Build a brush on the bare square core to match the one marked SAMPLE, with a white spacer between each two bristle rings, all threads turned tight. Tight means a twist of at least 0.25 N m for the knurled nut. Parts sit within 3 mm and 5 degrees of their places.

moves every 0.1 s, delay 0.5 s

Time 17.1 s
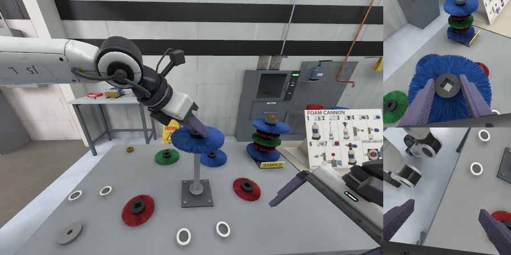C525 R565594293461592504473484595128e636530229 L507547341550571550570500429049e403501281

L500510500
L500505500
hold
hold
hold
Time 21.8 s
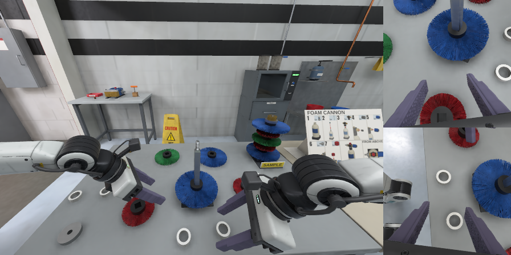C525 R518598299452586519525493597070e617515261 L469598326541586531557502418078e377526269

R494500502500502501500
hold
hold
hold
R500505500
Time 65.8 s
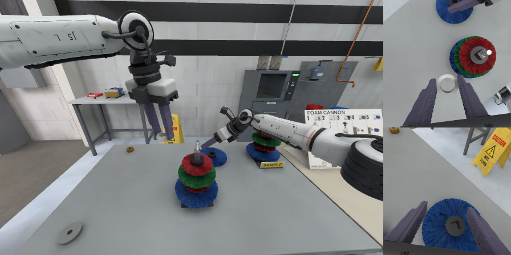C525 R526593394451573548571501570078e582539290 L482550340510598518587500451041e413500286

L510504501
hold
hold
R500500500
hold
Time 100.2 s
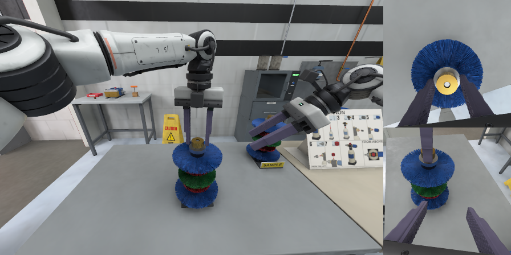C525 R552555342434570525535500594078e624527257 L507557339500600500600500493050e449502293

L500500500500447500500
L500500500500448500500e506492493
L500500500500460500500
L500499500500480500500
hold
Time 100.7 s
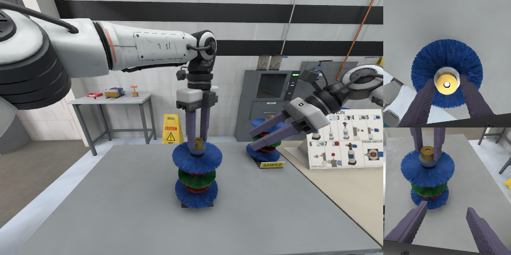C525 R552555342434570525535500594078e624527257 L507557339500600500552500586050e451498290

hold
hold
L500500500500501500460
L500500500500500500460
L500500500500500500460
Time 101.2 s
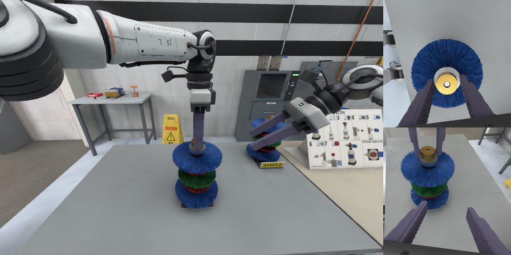C525 R552555342434570525535500594078e624527257 L507557339500600500497500600050e453495288

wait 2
L500500500500500500490
L500500500500512500490
L500500500500533500490
L500500500500548500500
L500500500500552500500
L500500500500552500500
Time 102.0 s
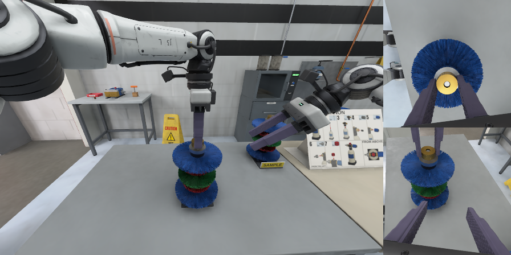C525 R552555342434570525535500594078e624527257 L507557339500600500498500600039e453496288

L500500500500553499500
L500500500500553499500
L500500500500553500500
L500500501500553499500e497505504
L500500501499552499500
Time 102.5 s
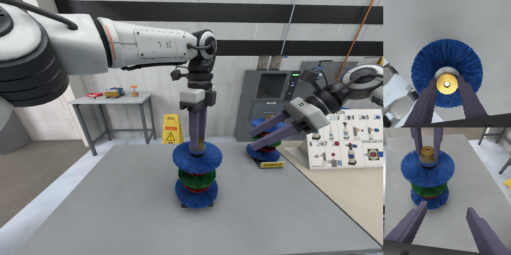C525 R552555342434570525535500594078e624527257 L507557339499600500556500583039e451498290

L500500501500552500500
L500500501500553499500
L500500501500553499500
L501500500500553499500
L501500500499553499500
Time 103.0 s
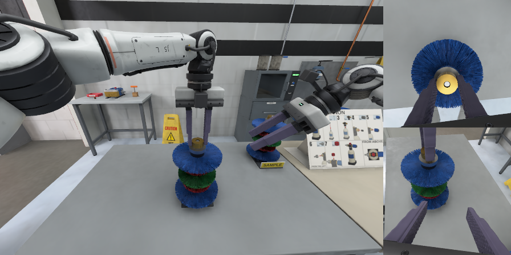C525 R552555342434570525535500594078e624527257 L506557339499600500600501497039e449501292

L501500500499553499500e500504502
L500500500499552499500
L500500500499552500500
L501500500499553500500
L501500500499553500500
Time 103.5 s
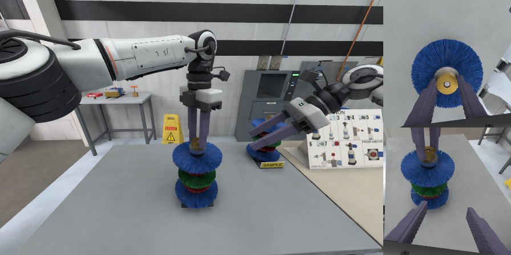C525 R552555342434570525535500594078e624527257 L506557339499600500552501415039e448505295

L500500500499553500500
L500500500499553500500
L500500500499553500500
L500500500500553500500
L500500500500553500500e501501501
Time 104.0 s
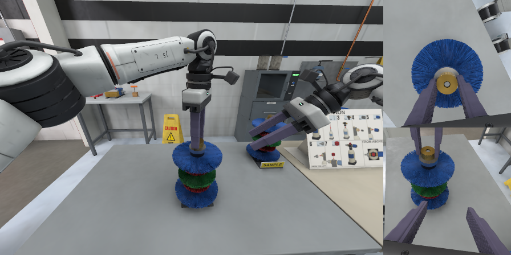C525 R552555342434570525535500594078e624527257 L506557339500600500457500410039e448508296

L500500500500553500500
L500500500500541500500
L500500500500519500500
L500500500500505500500
hold
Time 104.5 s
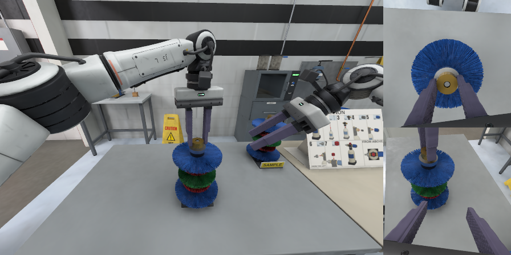C525 R552555342434570525535500594078e624527257 L506557339500600500401500487039e447511298

hold
L500500500500500500511
hold
hold
hold
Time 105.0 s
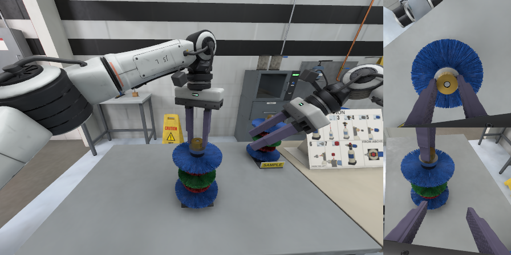C525 R552555342434570525535500594078e624527257 L507557339500600500410500543039e448512298

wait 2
L500500500500488500500
L500500500500467500500
L500500500500452500500
L500500500500448500500
L500500500500447500500
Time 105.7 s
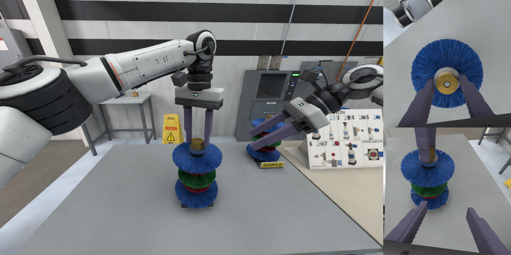C525 R552555342434570525535500594078e624527257 L507557339500600500410500543050e448512298

L500500500500447500500
L500500500500447500500e501493497
L500500500500447500500
L501500500500448500500
L500500500500448500500
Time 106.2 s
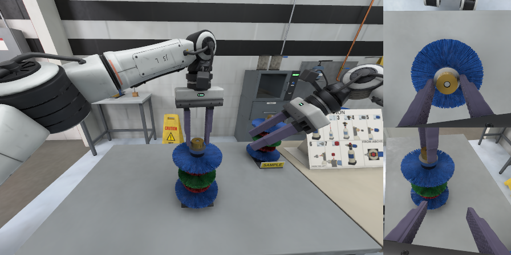C525 R552555342434570525535500594078e624527257 L506557339500600500404500473050e448511298

L500500500500447500500
L500500500500447500500
L500500500500447500500e501492496
L500500500500447500500
L500499500501448500500
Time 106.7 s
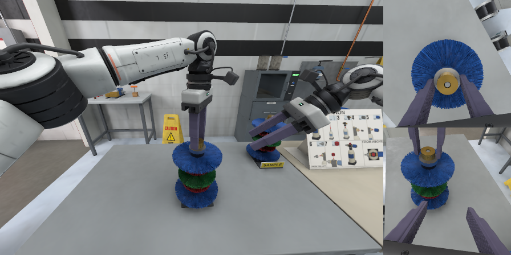C525 R552555342434570525535500594078e624527257 L507557339500600500471500404050e448508296

L500500500500448500500
L500500500500447500500
L500500500500447501500
L500500500500448501500
L500500500500448500500e503491494
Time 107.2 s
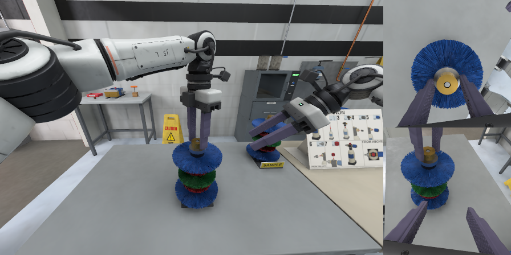C525 R552555342434570525535500594078e624527257 L507557339500600500565500424050e448505295

L500500500500447500500
L500500500500447500500
L500500500500447500500
L500500500500447501500
L500499500500448501500
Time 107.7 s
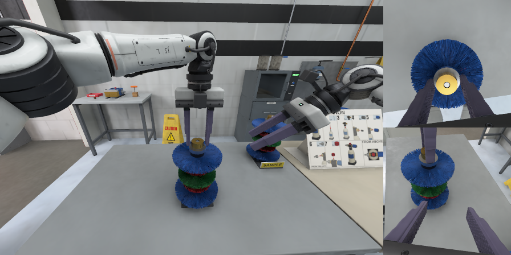C525 R552555342434570525535500594078e624527257 L507557339500600500599500512050e449502293

L500500500500448500500
L500500500500459500500
L500500500500480500500
hold
hold
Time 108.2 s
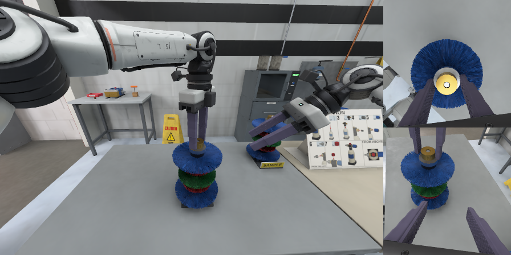C525 R552555342434570525535500594078e624527257 L507557339500600500534500594050e452498289

hold
L500500499500500500460
L500500500500500500460
L500500500500501500460
hold
L500500500500500500460
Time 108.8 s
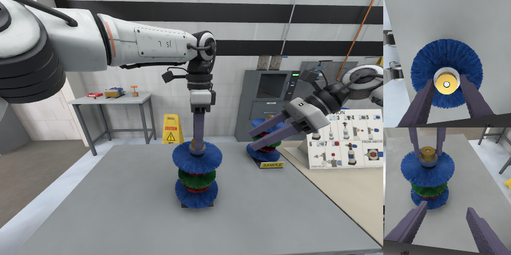C525 R552555342434570525535500594078e624527257 L507557339500600500497500600050e452496288

L500500500500500500490
L500500500500512500490
L500500500500533500490
L500500500500547500500e498504503
L500500500500552500500
L500500500500553500500
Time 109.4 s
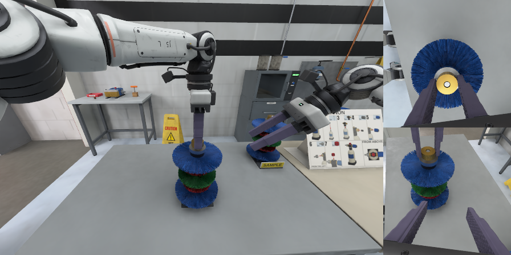C525 R552555342434570525535500594078e624527257 L507557339500600500498500600040e452496288

L500500500500553500500
L500500500500552499500
L500500501500552499500
L500500501500553500500
L500500501500553499500
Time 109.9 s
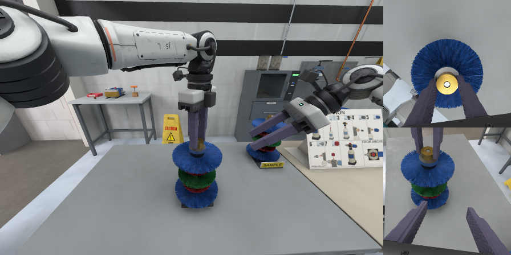C525 R552555342434570525535500594078e624527257 L507557339499600500564501576039e451498290

L500500501499553499500e498504503
L500500501499553500500
L501500501500552499500
L501500501500552499500
L501500500500553499500
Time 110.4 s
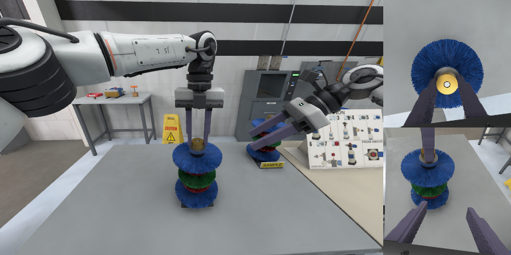C525 R552555342434570525535500594078e624527257 L507557339499600500599501488039e449502293

L501500500499553499500
L501500500499553499500
L501500500499553499500
L501500500499553499500
L501500500499553500500
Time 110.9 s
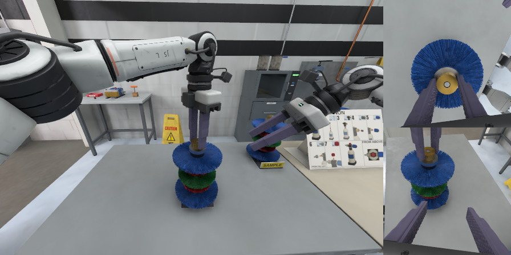C525 R552556342434570525535500594078e624527257 L506558339499600500544501410039e448505295

L501500500499553500500e501503500
L500500500499553500500
L500500500499553500500
L500500500499553500500
L500500500500552500500
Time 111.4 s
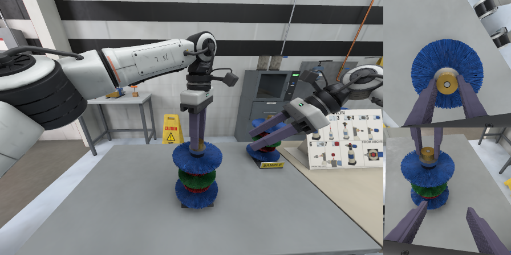C525 R552556342434570525535500594078e624527257 L506558339500600500448500415039e447509297

L500500500500552500500
L500500500500541500500
L500500500500520500500
hold
hold
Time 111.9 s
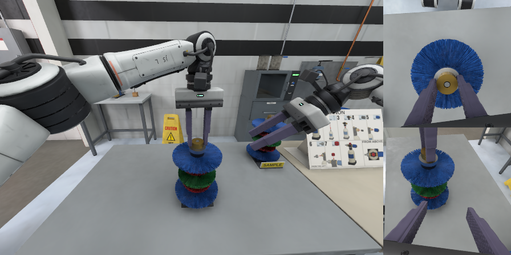C525 R552555342434570525535500594078e624527257 L506558339500600500400500497039e447511298

L500499500500500500511
hold
hold
hold
L500500500500497500500
L500501500500478500500
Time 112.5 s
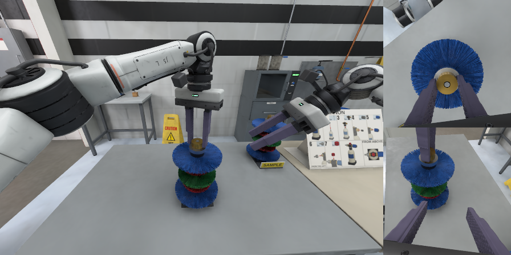C525 R552555342434570525535500594078e624527257 L507558339500600500410500543039e448512299

L500501500500458500500
L500500500500449500500e500493497
L500499500500447500500
L500499500500447500500
L500500500500448500500
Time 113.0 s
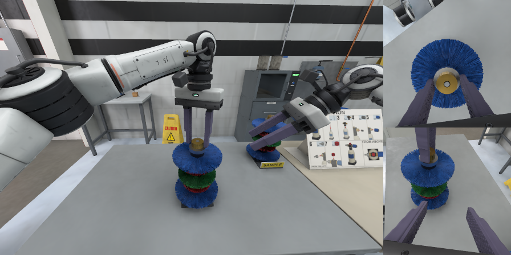C525 R552555342434570525535500594078e624527257 L507557339500600500407500537050e448512299

L500500500500448500500
L501500499500447500500
L500500500500447500500
L500500500500447500500
L500500500500447500500e501492496
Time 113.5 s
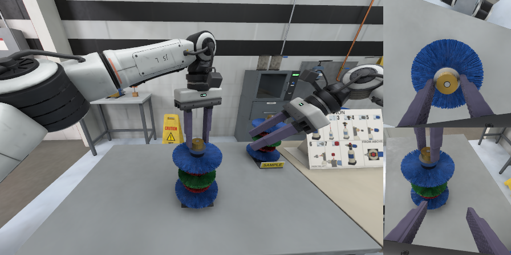C525 R552555342434570525535500594078e624527257 L506557339500600500416500445050e448510297

L500500500500448500500
L500500500500448500500
L500500500500447501500
L500500500500447501500
L500500500501447500500
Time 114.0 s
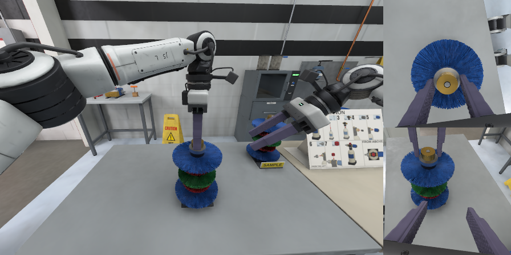C525 R552555342434570525535500594078e624527257 L507557339500600500501500400050e448508296

L500500500501447500500
L500500500500448500500
L500500500500448500500e503492495
L500500500500447500500
L500500500500447500500
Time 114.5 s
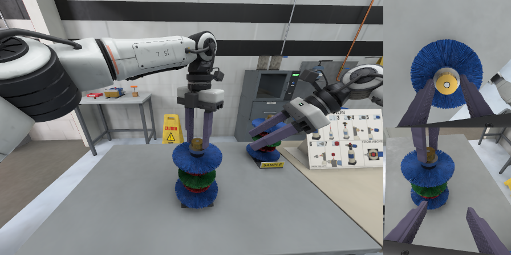C525 R552555342434570525535500594078e624527257 L507558339500600500589500455050e448504294

L500500500500448500500
L500500500500448501500
L500500500500447501500
L500500500500447500500e506491493
L500500500500451500500
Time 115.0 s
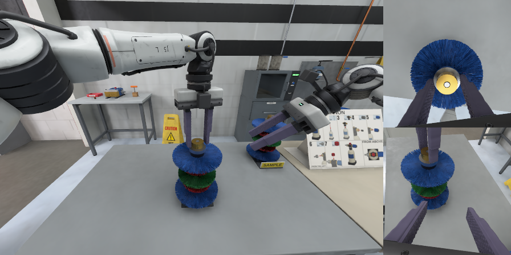C525 R552555342434570525535500594078e624527257 L507558339500600500591500541050e449501292

L500499500500470500500
L500500500500489500500
hold
hold
L500500500500501500460
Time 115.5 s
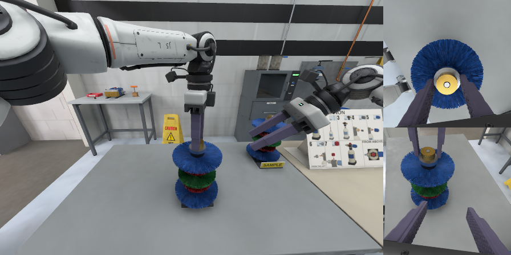C525 R552555342434570525535500594078e624527257 L506558339500600500515500599050e452497289

L500500500500501500460
L500500500500500500460
L500500500500500500460
L500500500500504500490
L500500500500522500490
L500500500500542500490
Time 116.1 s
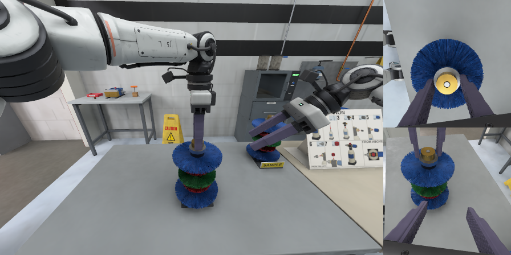C525 R552555342434570525535500594078e624527257 L507558339500600500498500600050e452496288

L500500500500551500500
L500500500500552500500
L500500500500553500500
L500500500499553499500
L500500501499552499500
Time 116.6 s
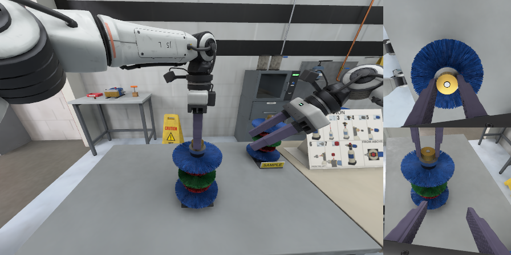C525 R552555342434570525535500594078e624527257 L507558339500600500520500598040e452496288

L500500501500552500500
L500500501500553500500e498504502
L500500501500553500500
L500500501500553499500
L500500501500553499500
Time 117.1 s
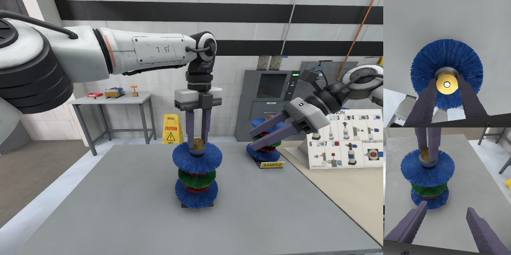C525 R552555342434570525535500594078e624527257 L507558339500600500593500537040e450500292

L501500501500553499500
L501500501499552499500
L501500500499552499500
L501500500499553499500
L501500500499553499500
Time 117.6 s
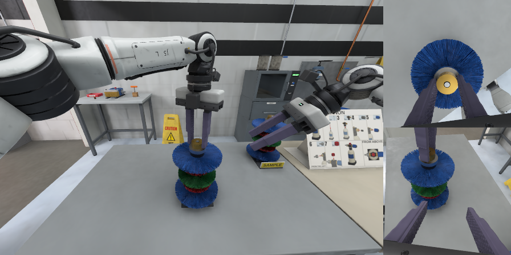C525 R552555342434570525535500594078e624527257 L506558339499600500581501442040e448504294

L501500500499553499500e500503501
L501500500499553499500
L501500500499553500500
L501500500499553500500
L500500500499553500500
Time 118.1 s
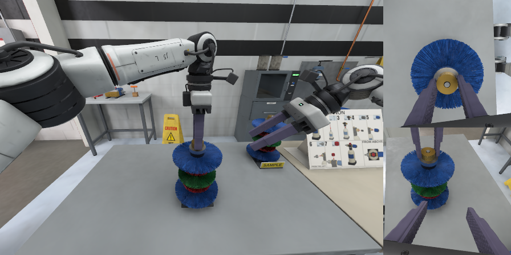C525 R552555342434570525535500594078e624527257 L506558339499600500495500400040e448507296

L500500500499553500500
L500500500500553500500
L500500500500553500500
L500500500500549500500
L500500500500530500500
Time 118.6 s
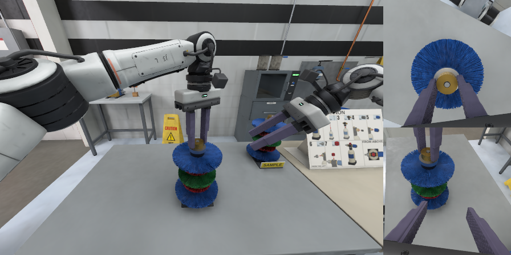C525 R552555342434570525535500594078e624527257 L507558339500600500414500450040e447510297

L500499500500511500500
hold
hold
hold
hold
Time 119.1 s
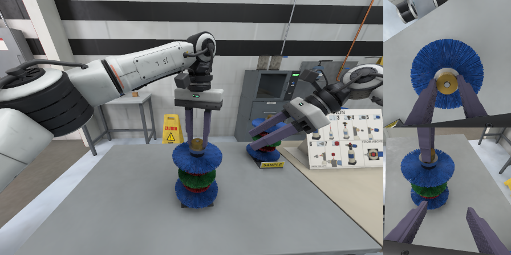C525 R552555342434570525535500594078e624527257 L507558339500600500409500541040e448513299

hold
hold
hold
L500498500500500500511
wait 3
L500501500500488500500
L500501500500467500500e499495498
L500500500500452500500
L500500500500448500500
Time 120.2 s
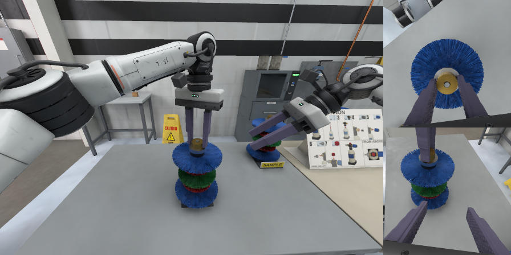C525 R552555341434570525535500594078e624527257 L507558339500600500410500543050e448513299

L500500500500447500500
L500500500500447500500
L500500499500447500500
L500500500500448500500
L500500500500448500500e501493497
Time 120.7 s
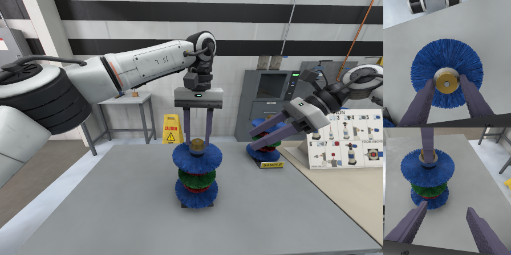C525 R552555342434570525535500594078e624527257 L506558339500600500400500502051e448511298

L500500500500447500500
L500500500500447500500
L500500500500447500500
L500500500500447500500
L500500500500448500500
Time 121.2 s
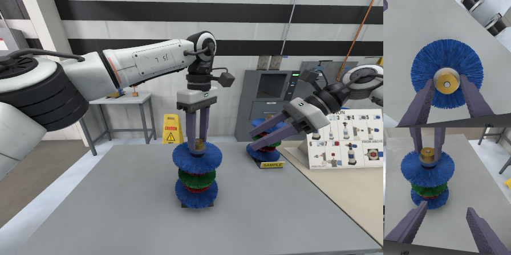C525 R552555342434570525535500594078e624527257 L506558339500600500452500412051e448508297

L500500500500448500500e502492495
L500500500501447500500
L500499500501447501500
L500499500500448500500
L500500500500448500500
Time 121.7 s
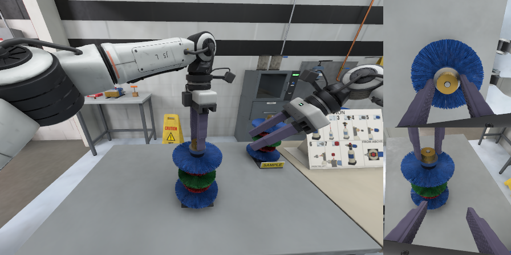C525 R552555342434570525535500594078e624527257 L506558339500600500539500408051e448506296

L500500500500447500500
L501500500500447500500
L500500500500447500500
L500500500500447500500e504491494
L500500500500448501500
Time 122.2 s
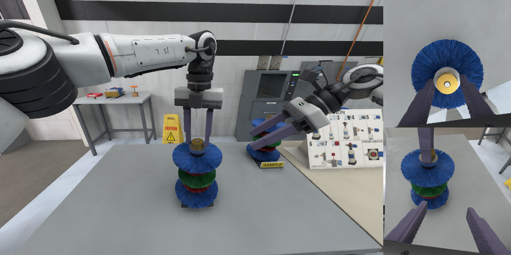C525 R552555342434570525535500594078e624527257 L507557339500600500598500483051e449502293

L500500500500448501500
L500500500500447500500
L500500500500459500500
L500500500500481500500
L500500500500495500500
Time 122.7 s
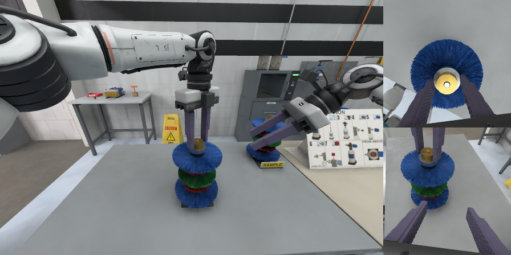C525 R552555342434570525535500594078e624527257 L507558339500600500560500580051e451498290

hold
hold
L500500500500501500460
L500500500500501500460
L500500500500500500460
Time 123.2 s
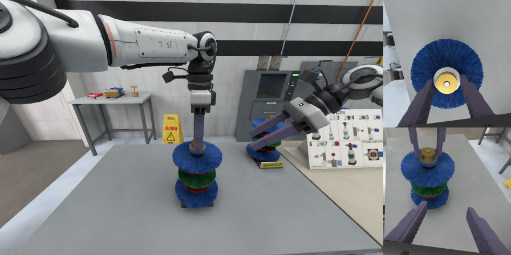C525 R552555342434570525535500594078e624527257 L507558339500600500498500600051e452496288

hold
L500500500500500500460
L500500500500500500490
L500500500500512500490
L500500500500534500490
L500500500500550500500
